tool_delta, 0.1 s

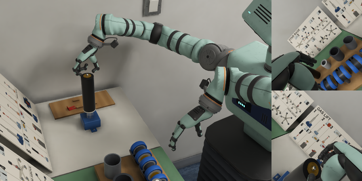R -168 627 1024, 7 99 -8, -88 2 -47, 25, tips 13 13 90, 13 66 91, 5 36 62. L 162 618 666, 0 100 0, 87 0 50, 81, tips 13 10 103, 18 -89 104, 3 -89 105. Base. Camera 873, 2 56 83, 100 -3 0

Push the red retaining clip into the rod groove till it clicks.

R501501491500500500501t500500500i500500500m500500500 L500500500
